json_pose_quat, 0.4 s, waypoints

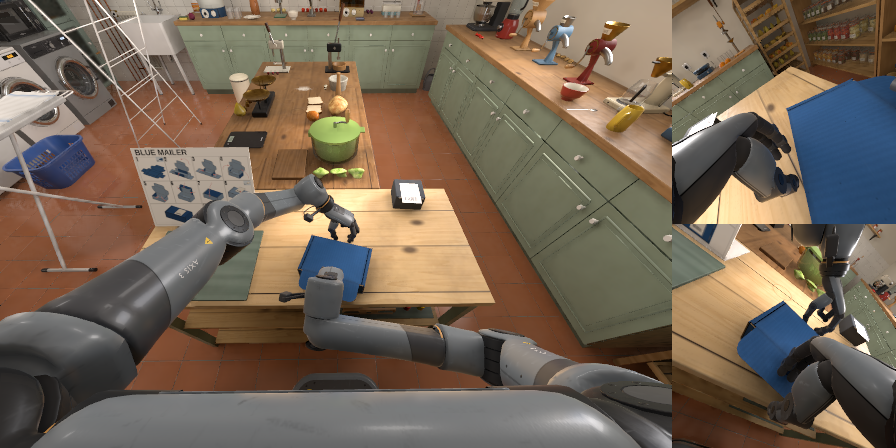R 375 24 861, -11 1 -99, 98 -15 -11, 39, tips 17 19 123, 26 73 125, 6 75 124, -13 40 67. L 585 -29 843, -14 0 -99, 7 100 -1, 32, tips 17 -23 124, 26 -71 125, 6 -71 124, -13 -40 66. Head -1 52. Camera 125 0 1502, 62 -1 -78, -1 -100 0
{"right": {"position": [0.375, 0.024, 0.861], "rotation": [0.039, -0.757, -0.651, 0.041], "gripper": 0.039, "thumb": [0.017, 0.019, 0.123], "index": [0.026, 0.073, 0.125], "middle": [0.006, 0.075, 0.124], "ring": [-0.013, 0.040, 0.067]}, "left": {"position": [0.585, -0.029, 0.843], "rotation": [0.069, -0.036, -0.997, 0.001], "gripper": 0.032, "thumb": [0.017, -0.023, 0.124], "index": [0.026, -0.071, 0.125], "middle": [0.006, -0.071, 0.124], "ring": [-0.013, -0.040, 0.066]}, "head": [-0.009, 0.901]}

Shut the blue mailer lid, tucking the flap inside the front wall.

{"right": {"position": [0.378, 0.023, 0.843], "rotation": [0.002, -0.756, -0.655, 0.009], "gripper": 0.041, "thumb": [0.017, 0.018, 0.124], "index": [0.026, 0.078, 0.126]}, "left": {"position": [0.586, -0.029, 0.843], "rotation": [0.068, -0.035, -0.997, 0.001], "index": [0.026, -0.071, 0.124]}}
